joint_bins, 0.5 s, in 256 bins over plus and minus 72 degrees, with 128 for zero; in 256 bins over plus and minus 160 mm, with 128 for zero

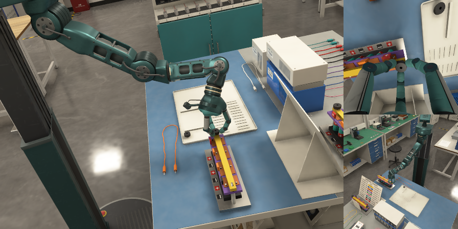R joints 22 47 43 -35 -110 -63, 516 -244 122, 0 0 -100, 83 56 0, 25, tips 0 -20 152, 18 11 153, -18 10 152. Torso joints 784. Base. Camera 202 -1139 880, 15 81 -57, 94 -29 -18

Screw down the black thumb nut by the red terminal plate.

126 106 170 121 158 57 61 128 124 128 132 131 128 124 130 128 128 128 128 128
